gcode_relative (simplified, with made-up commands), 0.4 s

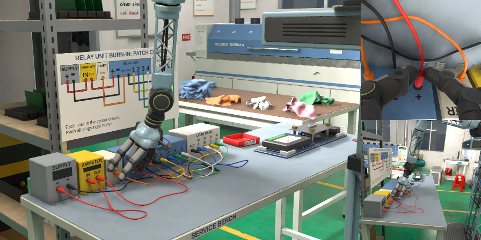R 748 235 56, 34 15 -93, -21 97 8, 6, tips 0 -16 175, 30 102 173, 0 13 178, -30 98 175. Base. Camera -629 1091 571, 78 -59 -21, -61 -79 -1

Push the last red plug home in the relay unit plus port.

G91 G1 X5.9 Y-0.4 Z0.3 A0.0 B0.0 C0.0 S0.0
M100 (thumb) 0.0 9.0 -5.8
M100 (index) 0.0 -4.5 1.9
M100 (middle) 0.0 -13.9 -11.1
M100 (ring) 0.0 -2.8 1.3
